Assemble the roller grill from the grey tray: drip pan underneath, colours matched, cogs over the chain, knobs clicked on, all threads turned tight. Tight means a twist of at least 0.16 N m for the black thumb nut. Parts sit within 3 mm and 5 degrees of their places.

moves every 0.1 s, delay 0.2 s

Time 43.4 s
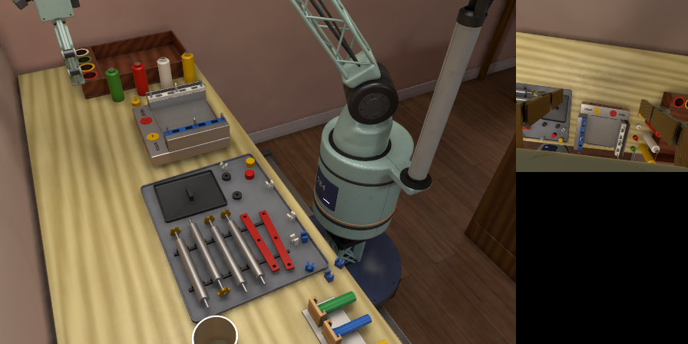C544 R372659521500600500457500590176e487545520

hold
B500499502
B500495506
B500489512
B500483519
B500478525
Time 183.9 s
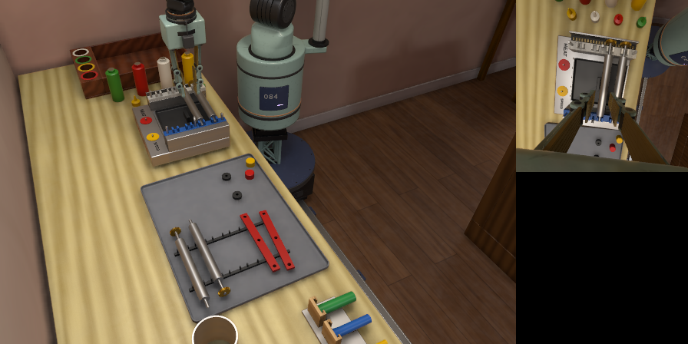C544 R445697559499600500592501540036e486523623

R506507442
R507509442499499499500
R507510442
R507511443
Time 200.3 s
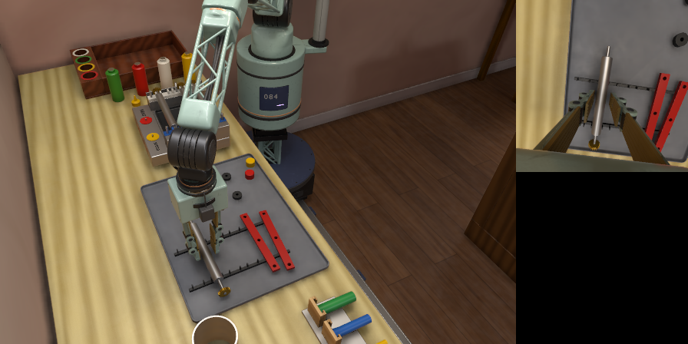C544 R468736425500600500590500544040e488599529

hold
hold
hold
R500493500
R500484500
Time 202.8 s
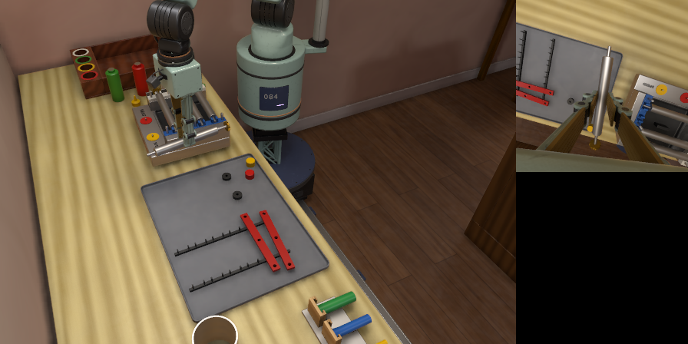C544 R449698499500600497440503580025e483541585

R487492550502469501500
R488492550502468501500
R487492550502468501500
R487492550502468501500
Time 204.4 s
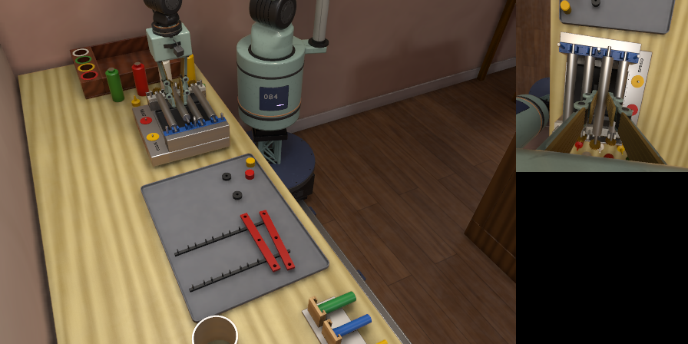C544 R434710561501600498408500460025e474528616

hold
hold
hold
hold
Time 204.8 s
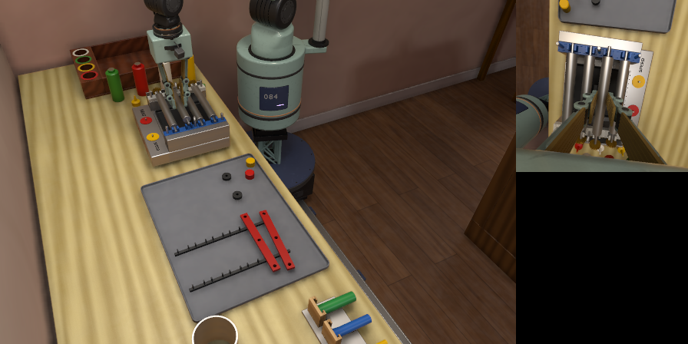C544 R434711561501600498408500460025e473529615

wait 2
R499501500501500501500
R499502500
R500504499
R500504500
R500504500
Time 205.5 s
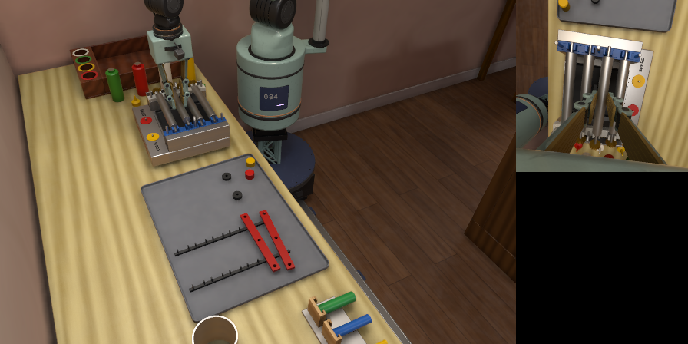C544 R434712561500600498408500460025e473529614

R500504501
R500504500
R500504500
R500504500
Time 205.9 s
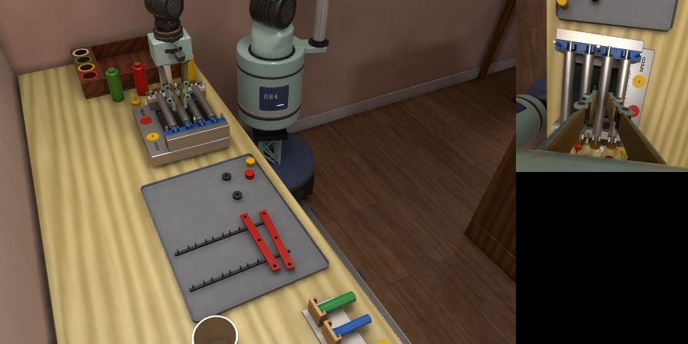C544 R434714561500600498408500460025e472530613

R500504500
hold
hold
R500500500500500500500
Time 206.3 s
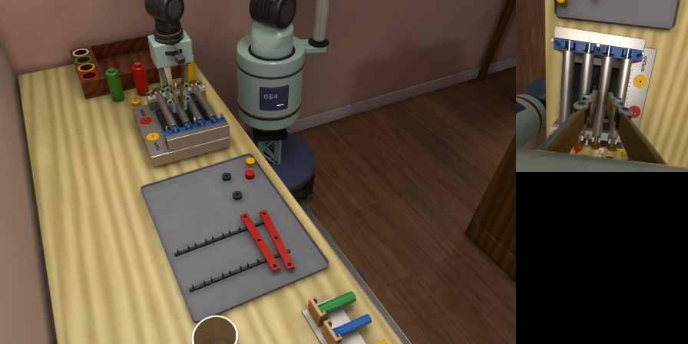C544 R434715561500600499408500460025e471531611

hold
hold
hold
hold
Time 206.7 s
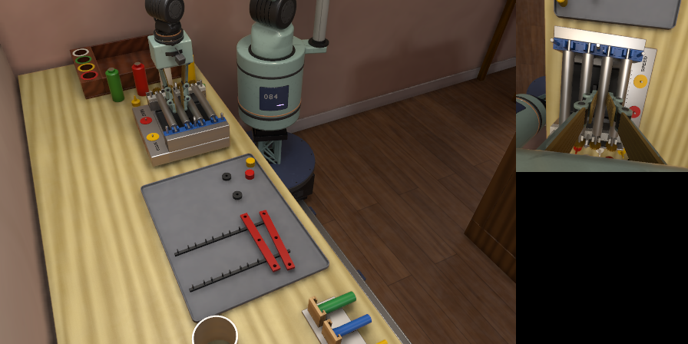C544 R434715561500600500408500460025e472531611

hold
R500500500499500500510
R500500500499500500507
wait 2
R500498500
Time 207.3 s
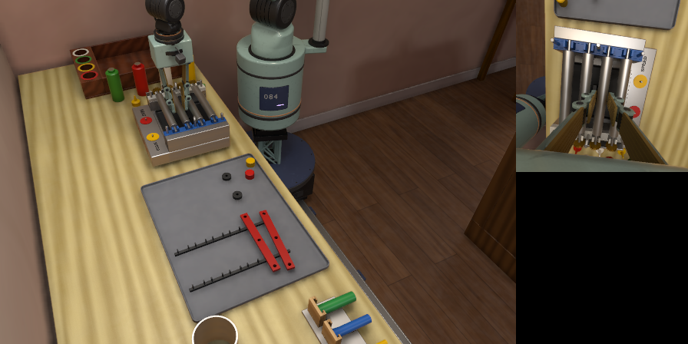C544 R434715561500600499408499460035e472530612

R500491500
R501481499
R502469498
R507461493
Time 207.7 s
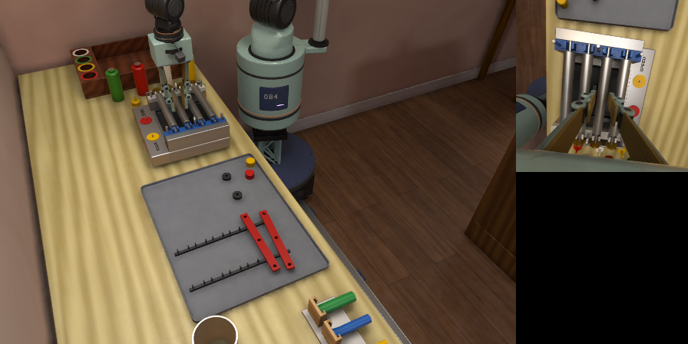C544 R434713561500600499408499460032e472530613

R518460484
R529469474501499499512
R536484466
R540498461
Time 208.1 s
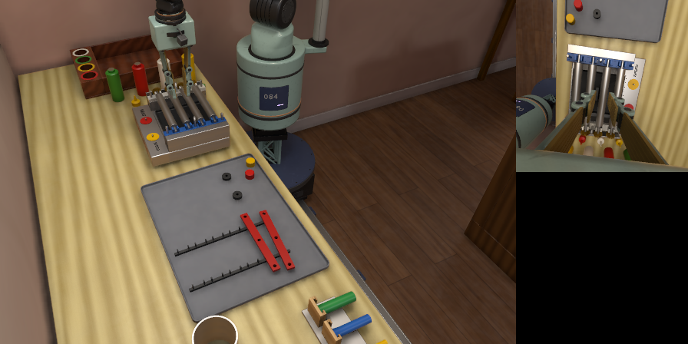C544 R439697556499600498408499460032e482524622

R543507460500500499500
R543510461
R543511461
R543511461
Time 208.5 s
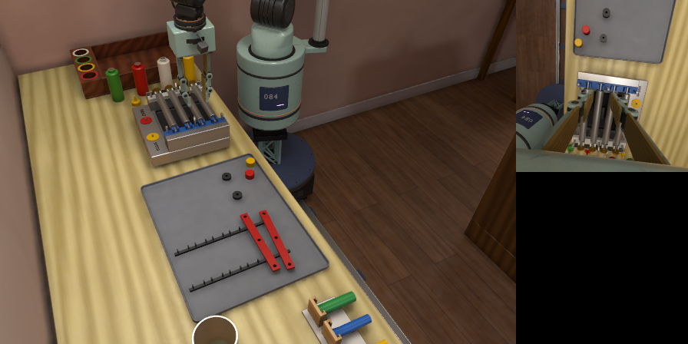C544 R455696541498600501408499460044e489525615

R543511461
R542511461
R542511461
R542515462
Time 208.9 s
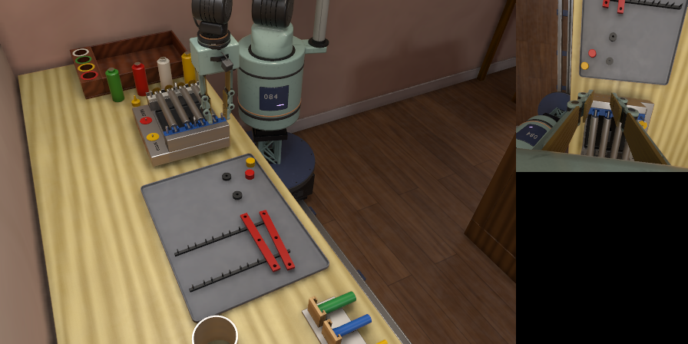C544 R473700524498600501408499460044e496529603

R540523464
R534531468
R525539477
R517541486
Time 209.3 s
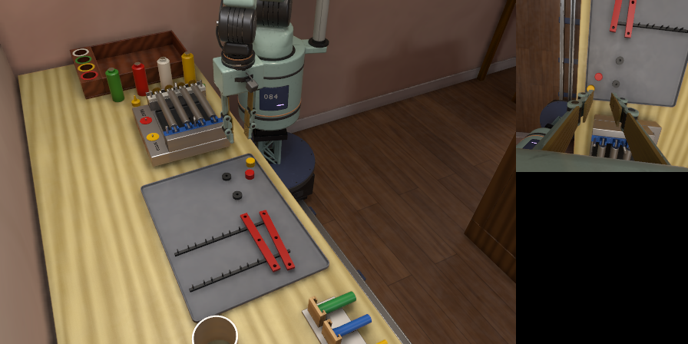C544 R489708509498600501408499460044e502535589

R509538492
R504529497499500499500
R501520500
R501512500
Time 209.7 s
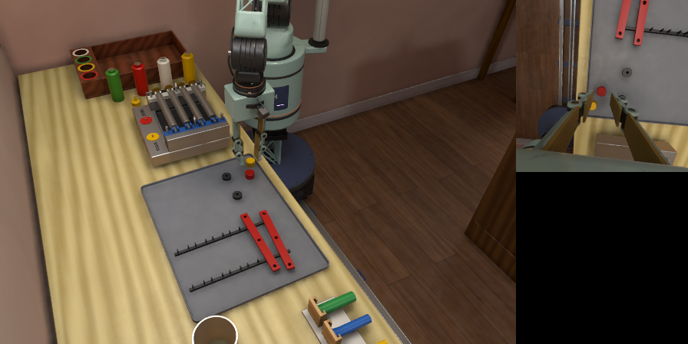C544 R495723503499600501408500460044e504544575

R500506500
R500502500
hold
hold
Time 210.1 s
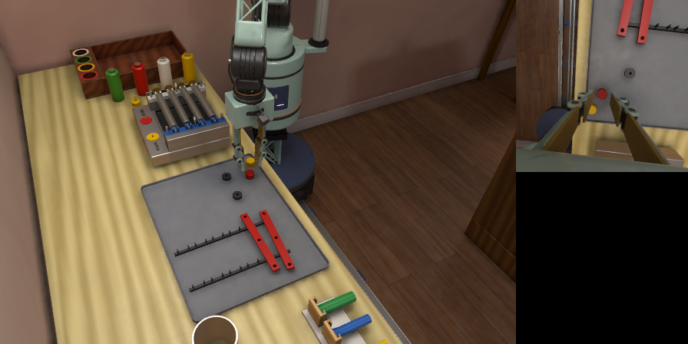C544 R496728503500600500408500460044e504547571

hold
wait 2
R500507500
R500514500
R500520500
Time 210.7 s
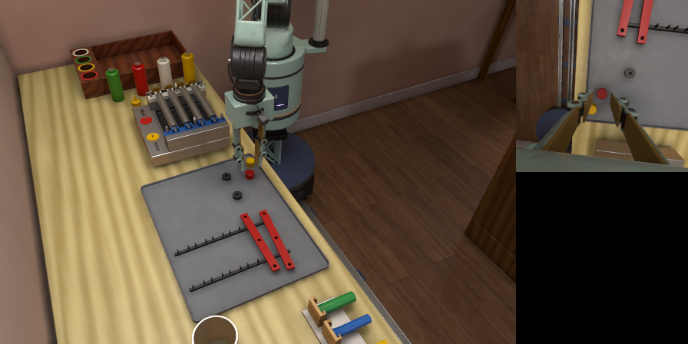C544 R496728503500600500408500460044e504547571

R500520500
R500517500
R500512500
R500505501
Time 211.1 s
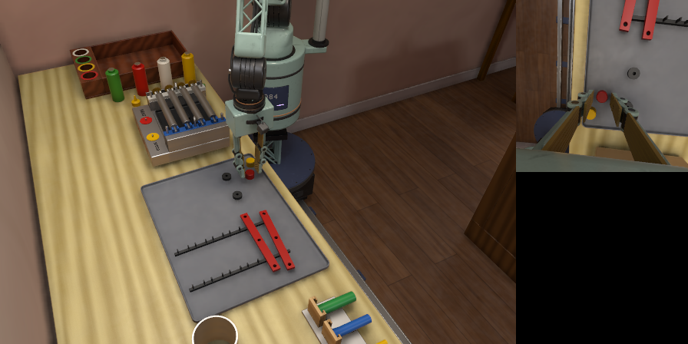C544 R496736503500600501408500460044e503551566

hold
hold
R500500500499500500460
R500500500500500500460
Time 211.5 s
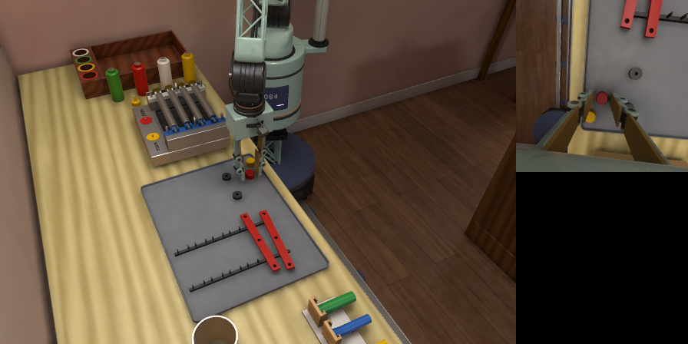C544 R496738503500600500408500460044e503553564

R500500500500500500460
R500501500500500500462
hold
hold
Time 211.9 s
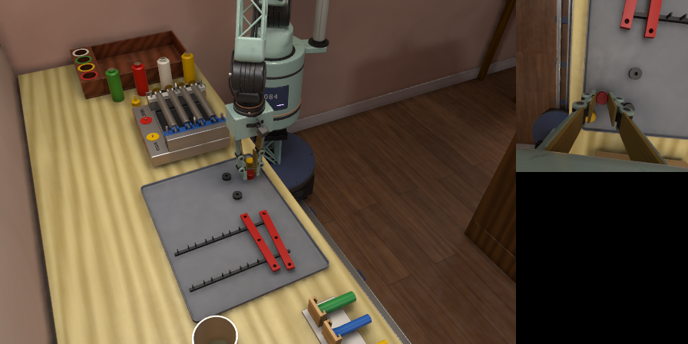C544 R496738503500600500408500460029e503553564

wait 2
R500494500
R500485500
R500472500
R500462500
R498453502501497500500
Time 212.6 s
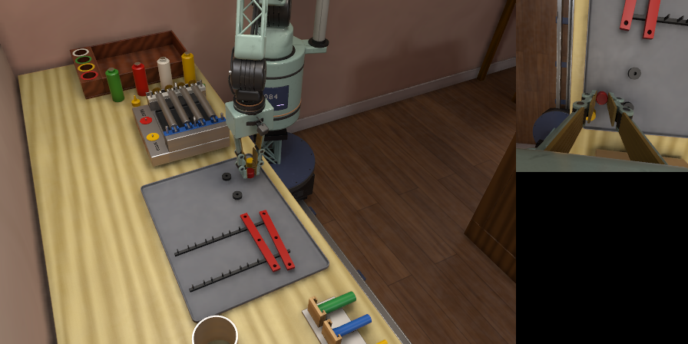C544 R496735503500600500408500460028e503551566

R493449504501494500500
R484451509501491500500
R474457515501489500500
R465468521501488500500
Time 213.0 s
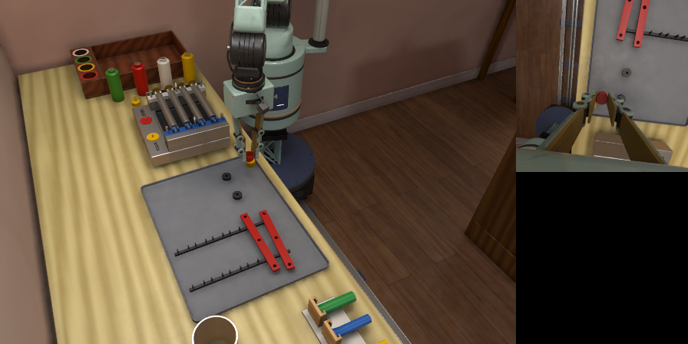C544 R494717504499600499410499456028e504541579

R458478526501489500500
R454487529501489500500
R452490530501489501500
R452493529501488502500
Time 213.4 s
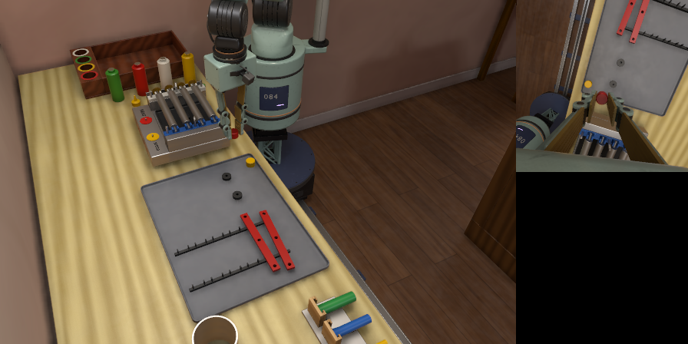C544 R481702512501600499419500442028e499533594

R453493529502488502500
R453494529502489502500
R452493530502489502500
R452493530501489502500
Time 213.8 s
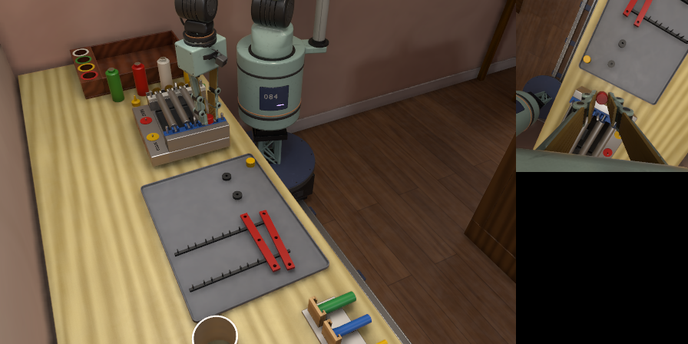C544 R461698525502600498430500428028e490530603

R452493530501488502500
R453493530501488502500
R453493530502489502500
R452493530502489502500
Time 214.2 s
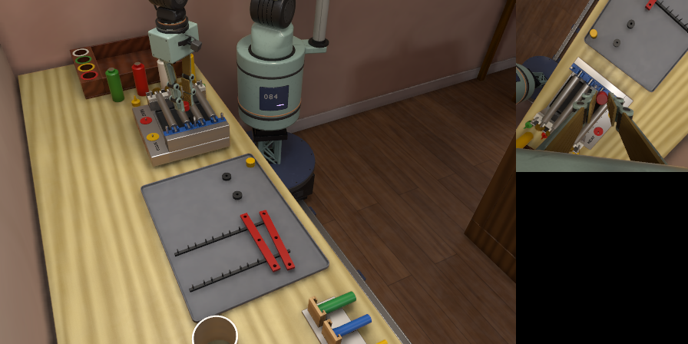C544 R441695537502600498443500418028e482528612

R452494529502488502500
R452499530501488502500
R454507528501489502500
R461522524501492502500
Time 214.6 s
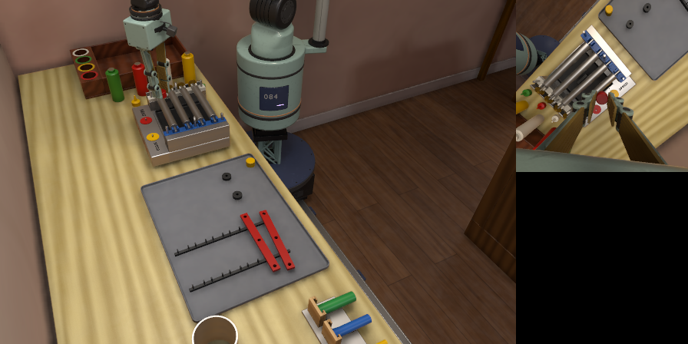C544 R421692550502600499458500409028e474527618

R470534518502494503500
R482539511
R492537505501499502500
R498533501
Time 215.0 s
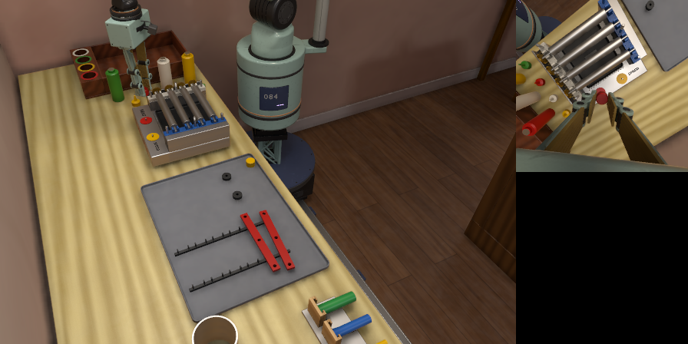C544 R405700560502600499470500404028e463531619

R499530500
R500526500
R500525500
R501519500
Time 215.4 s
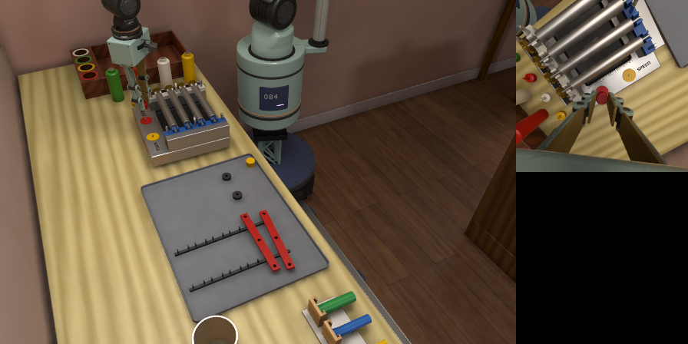C544 R403714562501600500471500404028e455536612

R500513500
R500506500
hold
hold
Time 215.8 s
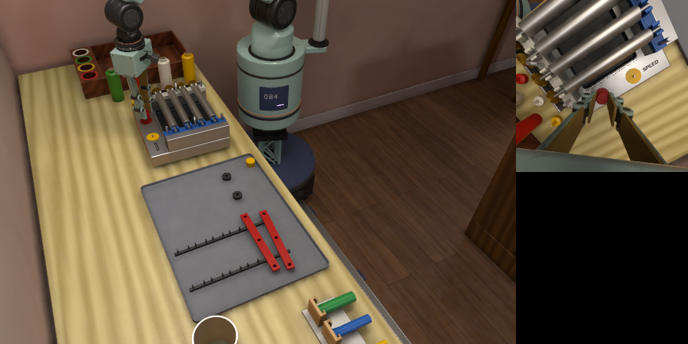C544 R403722562500600500471500404028e451540608

hold
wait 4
R499501500
R499503500
R499504500
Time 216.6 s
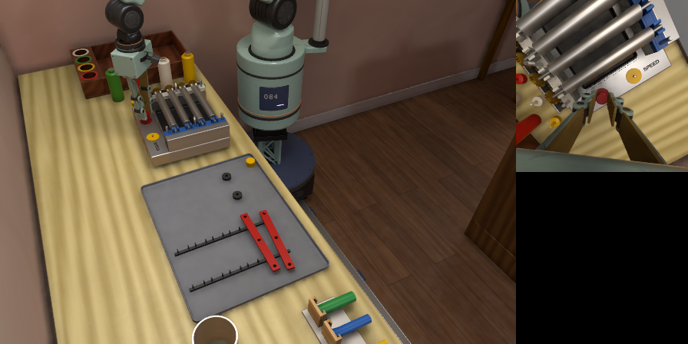C544 R403723562500600500471500404028e451540607

R500505500
R500505500
R500505500
R500504500
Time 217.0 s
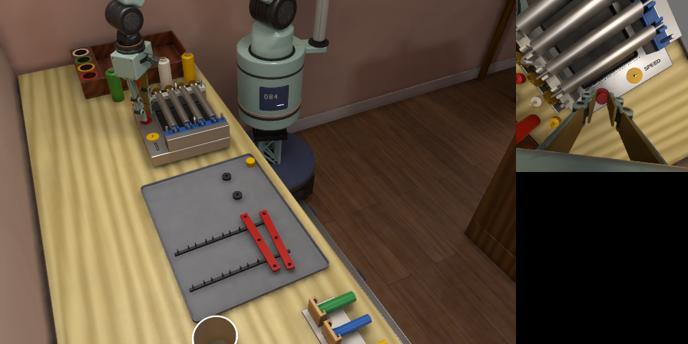C544 R403724562500600500471500404028e450541607

R500505500
R500505500
R500506500
hold
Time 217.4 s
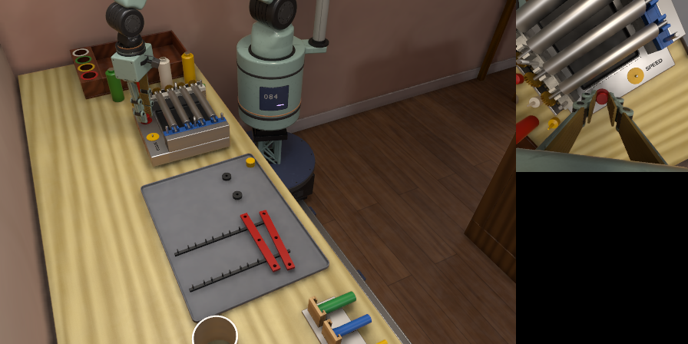C544 R403726562500600500471500404028e449542606

hold
R500503500
R500501500
R500499500
R500498500
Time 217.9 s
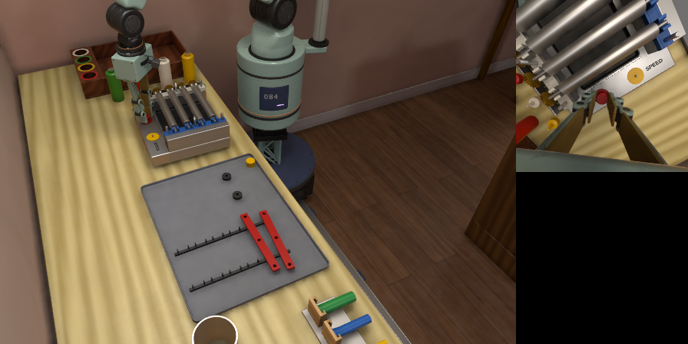C544 R403726562500600500471500404028e449542606

hold
hold
hold
R500500500
hold
hold
hold
R500500500500500500510
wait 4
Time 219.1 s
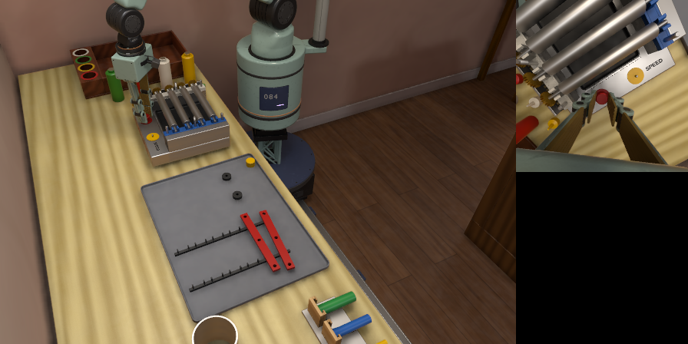C544 R403726562500600500471500404035e449542606

hold
R500497500
R500490500
R500480500
R500470500
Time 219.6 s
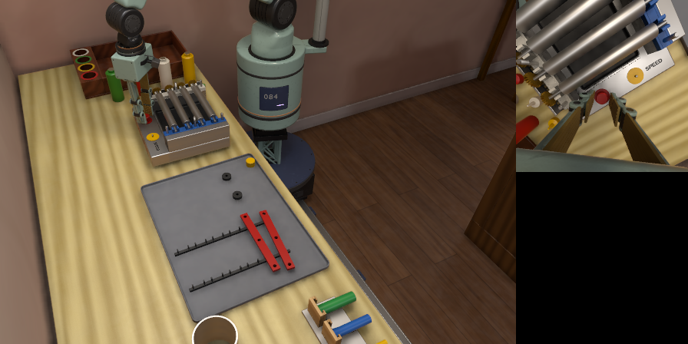C544 R403725562500600500471500404039e449542606

R501461499
R503453498
R510451495500499500506
R521456490500497500500
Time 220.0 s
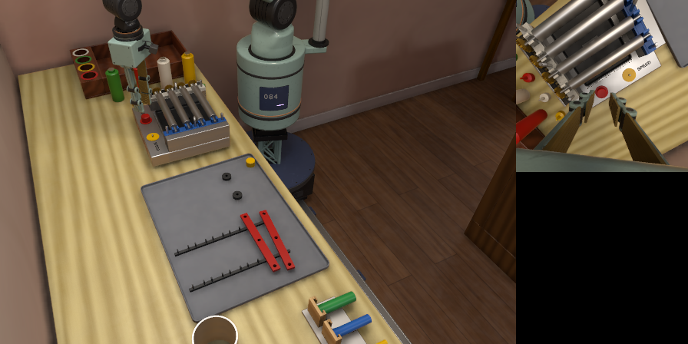C544 R403711561500600499471499404039e456536612

R533467484501494499500
R543483480501492499500
R548496477501490499500
R550504476500490499500
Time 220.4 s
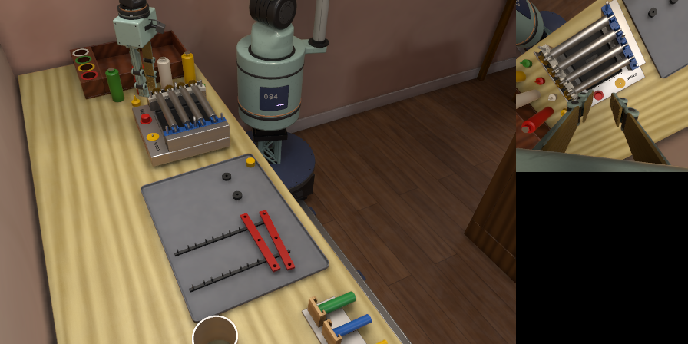C544 R413694556499600499477499403045e470528620

R550507475500490498500
R551507476500490498500
R550508476499490498500
R550508477499490498500
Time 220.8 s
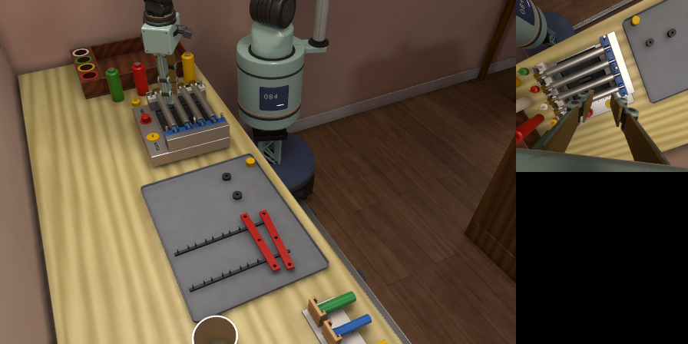C544 R434695546498600501491501400045e480527616

R550508476499490498500
R551508476499490497500
R551507476499490497500
R550507476499490498500
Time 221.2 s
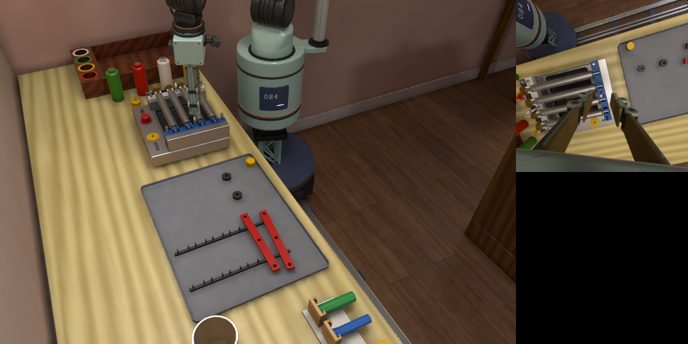C544 R455698536498600501506501400045e488527610

R550509477499490498500
R550511477499490497500
R548516477499490497500
R544525479499490498500
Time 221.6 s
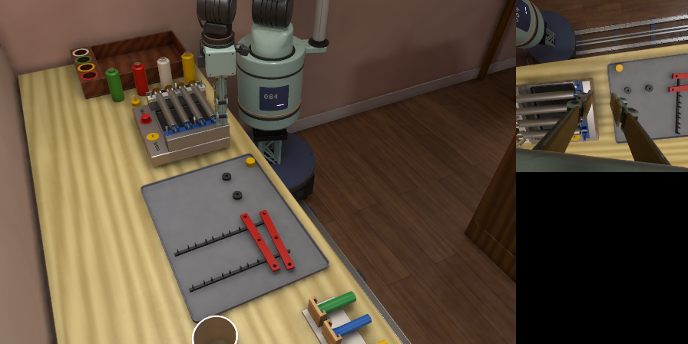C544 R476701526498600501520501402045e497529603

R536534483499491498500
R524540488499491498500
R514540494499493498500
R507536497499495498500
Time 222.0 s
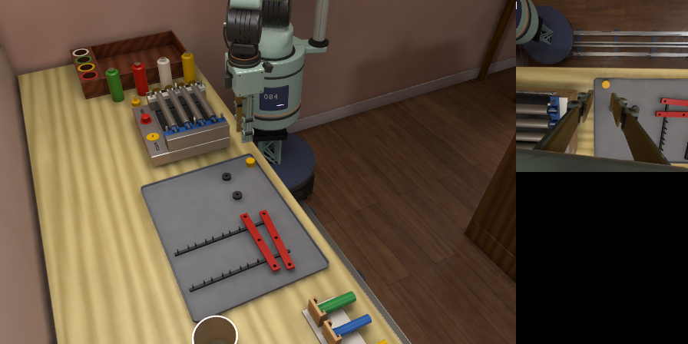C544 R492712518498600501533501406045e504534591

R503528499499497498500
R500519500
R500511501
R500504501
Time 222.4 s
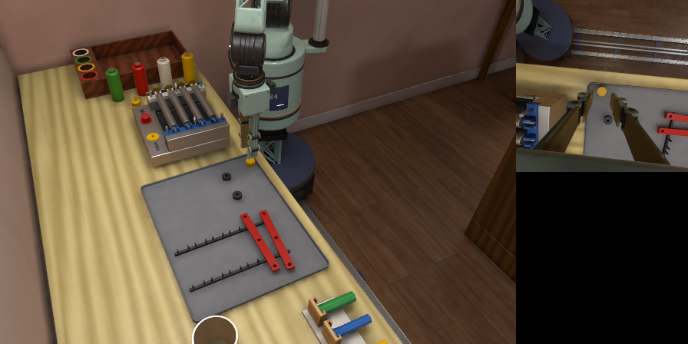C544 R495726516500600501539501408045e504541579

hold
hold
hold
hold
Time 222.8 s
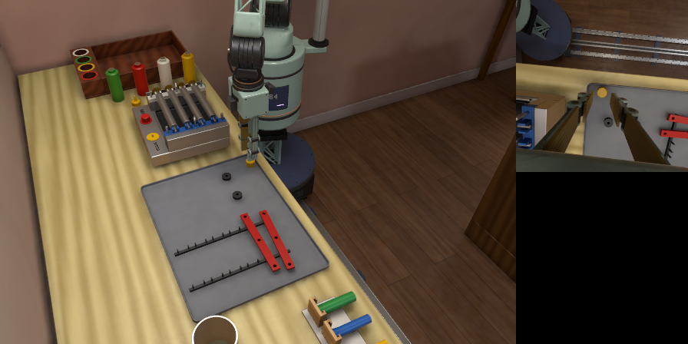C544 R495728517500600500539500408045e503542577

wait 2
R500507500
R500514500
R500520500
R501521500
R500517500
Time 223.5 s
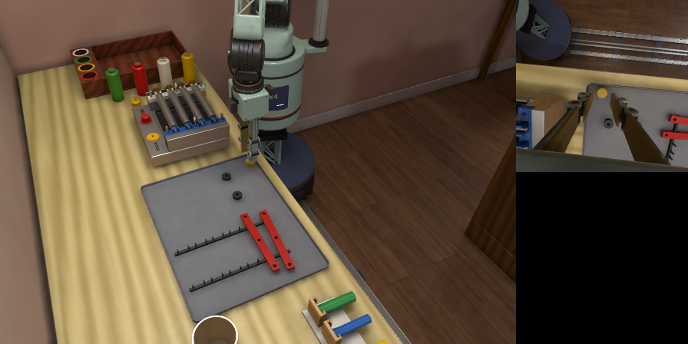C544 R495730517500600500539500408045e503544575

R500512501
R500505500
R500502500
hold
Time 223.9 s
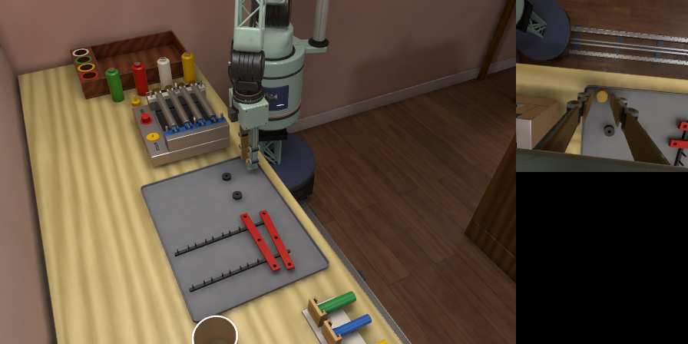C544 R495738517500600500539500408045e502548570

R500500500500500500460
R500500500500500500460
R500500500500500500460
R500500500500500500460
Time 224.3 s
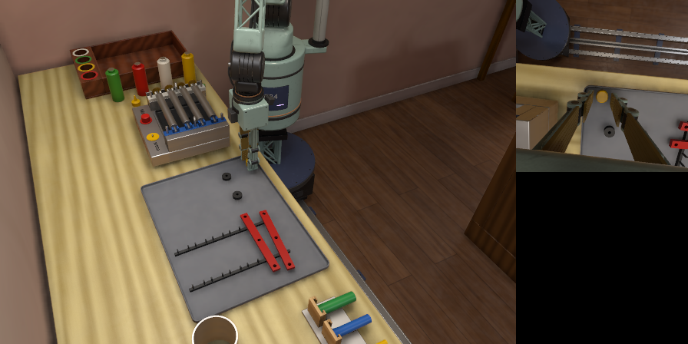C544 R495738517500600500539500408045e502548569

R500500500500500500468
hold
hold
hold
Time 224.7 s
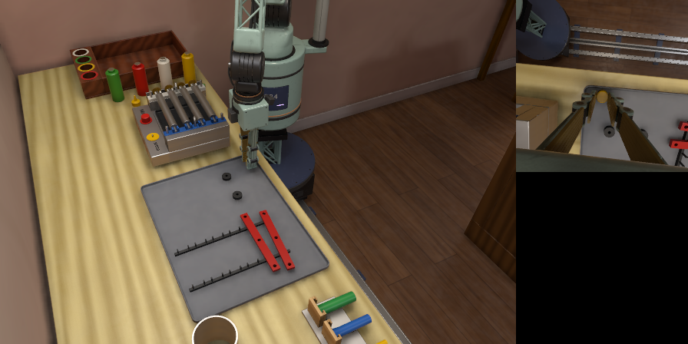C544 R495738517500600500539500408029e502548569

R500493500
R500484500
R500472500
R500464500
R498454501
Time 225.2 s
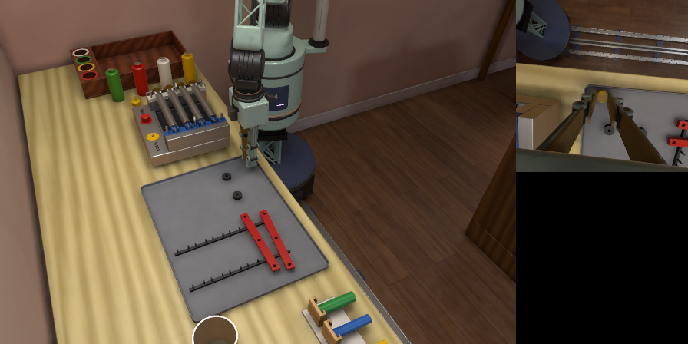C544 R495735517500600500539500408029e502546572

R493449502
R482450504
R471456506
R460467509
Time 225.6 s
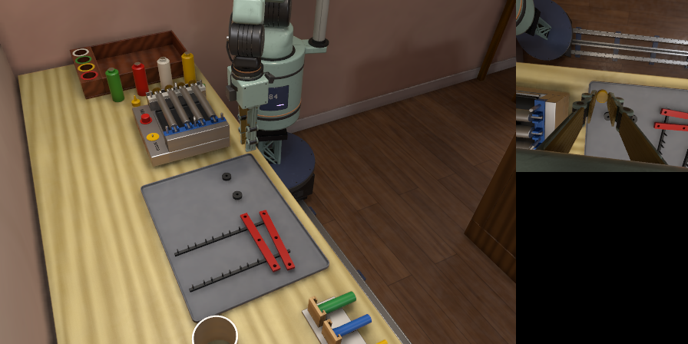C544 R494717517500600499540499408029e504536586

R453476512
R448485513
R446489513
R445492513
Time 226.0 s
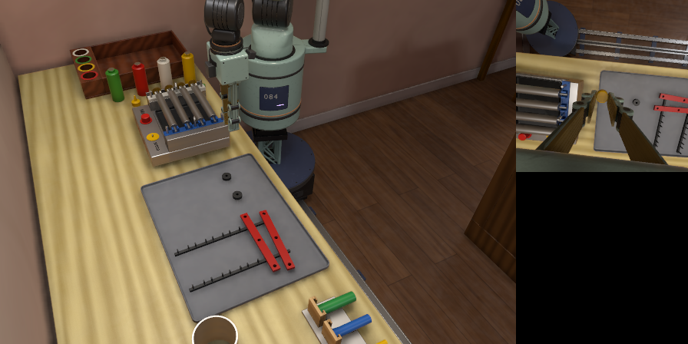C544 R479701521501600499540499408029e498530599

R445491514
R445491514
R445491513
R445492513
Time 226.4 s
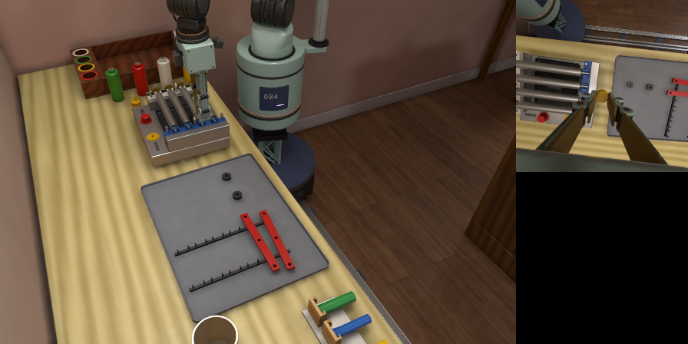C544 R456697527502600499540499408029e488529605

R446493514
R446497514
R447504513
R454520511
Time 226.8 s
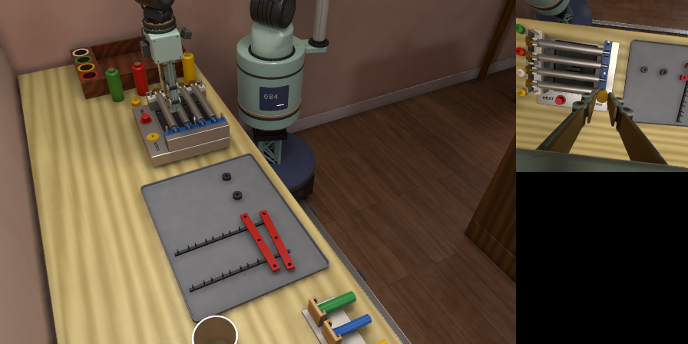C544 R433693532502600499540499408029e478530608

R465534508
R479539505
R490537503
R497533501
